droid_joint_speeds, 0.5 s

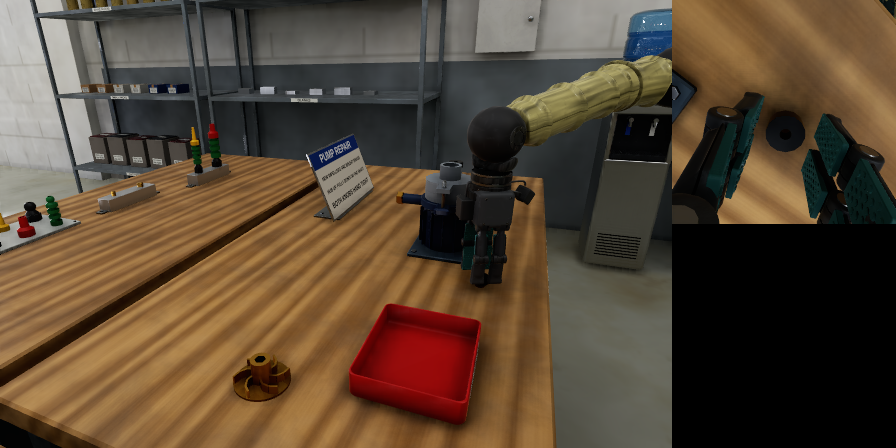R joints 128 56 59 123 -72 -81 30, 601 -240 38, 0 0 -100, -50 87 0, 42. Torso joints 425. Camera 491 471 390, 46 -81 -36, -88 -48 -3

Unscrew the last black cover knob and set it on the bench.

[0.29, -0.02, -0.02, -0.19, 0.27, -0.21, 1.12, 0.62, -0.001]
